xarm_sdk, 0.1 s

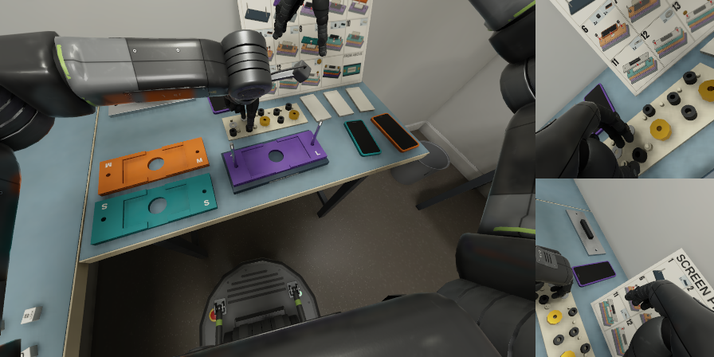R 617 -187 201, 0 1 -100, 72 69 0, 96, tips 15 -12 123, 21 106 124, 4 106 125, -13 107 122, -28 104 102. L 557 -55 48, 0 0 -100, -100 -7 0, 24, tips 15 -27 124, 23 -65 125, 6 -66 125, -10 -40 66, -21 -39 59. Base. Camera 181 -18 399, 46 -13 -88, -20 -98 4
right.set_servo_cartesian([617.0, -186.9, 201.1, 179.7, -0.2, 133.6])
right.set_gripper_position(850)
right.move_thumb(14.9, -12.1, 123.1)
right.move_index(21.1, 105.7, 124.2)
right.move_middle(3.9, 106.3, 125.3)
right.move_ring(-12.5, 106.7, 121.6)
right.move_little(-28.2, 104.4, 102.2)
left.set_servo_cartesian([557.1, -55.0, 48.1, 180.0, 0.2, -86.1])
left.set_gripper_position(213)
left.move_thumb(15.5, -26.7, 123.7)
left.move_index(23.4, -65.4, 124.7)
left.move_middle(6.0, -66.1, 124.6)
left.move_ring(-9.8, -40.0, 65.9)
left.move_little(-21.0, -39.3, 59.1)
base.move(0.0, 0.0, 0.0)

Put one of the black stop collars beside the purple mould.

right.set_servo_cartesian([617.0, -186.8, 201.0, 179.8, -0.2, 133.6])
right.move_thumb(14.9, -12.0, 123.1)
left.set_servo_cartesian([558.1, -55.9, 29.9, 179.9, 0.2, -86.1])
left.set_gripper_position(242)
left.move_thumb(15.3, -25.8, 124.2)
left.move_index(23.8, -68.5, 125.3)
left.move_middle(6.0, -68.9, 125.2)
left.move_ring(-9.9, -40.6, 66.2)
left.move_little(-20.5, -39.3, 59.8)
base.move(-0.1, 0.0, 0.0)
